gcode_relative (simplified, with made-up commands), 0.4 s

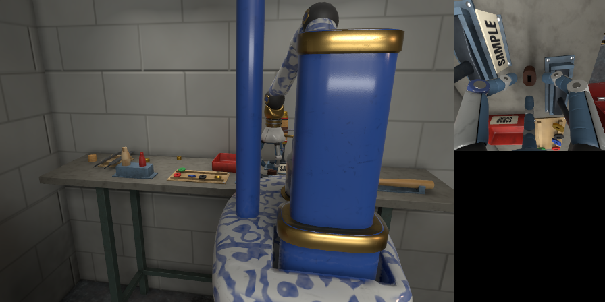R 471 112 56, 1 0 -100, -81 58 -1, 48, tips 0 -32 146, 28 16 147, -28 16 147. Base. Camera -646 91 431, 94 17 -28, 17 -98 -1

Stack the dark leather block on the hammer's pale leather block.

G91 G1 X0.5 Y0.5 Z-25.4 A0.0 B0.0 C0.2 S47.9
